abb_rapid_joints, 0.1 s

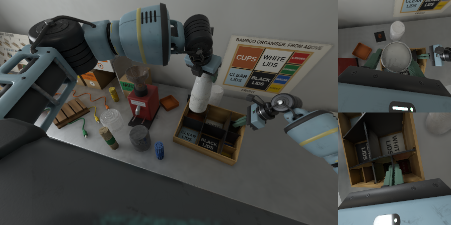R joints 71 34 -57 74 -96 76 -54, 567 -185 92, 6 49 -87, 99 -13 0, 3. L joints 115 20 -94 89 -107 67 52, 593 14 310, 53 -22 -82, -38 -92 0, 68. Torso joints 492. Base. Head 17 49. Camera 122 23 593, 63 19 -75, 29 -96 0
T_ROB_R: MoveAbsJ [70.6,34.5,-57.2,73.9,-95.6,75.8,-54.3], vmax, fine, tool0;
T_ROB_R: g_MoveTo 3.3;
T_ROB_L: MoveAbsJ [114.7,19.6,-93.7,88.7,-106.7,67.0,51.9], vmax, fine, tool0;
T_ROB_L: g_MoveTo 68.2;
Set_torso [491.7];
Set_base [0.0,0.0,0.0];
Set_head [17.1,48.7];

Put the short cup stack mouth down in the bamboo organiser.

T_ROB_R: MoveAbsJ [70.6,34.5,-57.2,73.9,-95.7,75.8,-54.3], vmax, fine, tool0;
T_ROB_R: g_MoveTo 14.2;
T_ROB_L: MoveAbsJ [114.8,19.6,-93.6,88.9,-106.8,67.1,52.0], vmax, fine, tool0;
T_ROB_L: g_MoveTo 64.5;
Set_base [0.0,0.1,0.0];
Set_head [17.0,48.7];
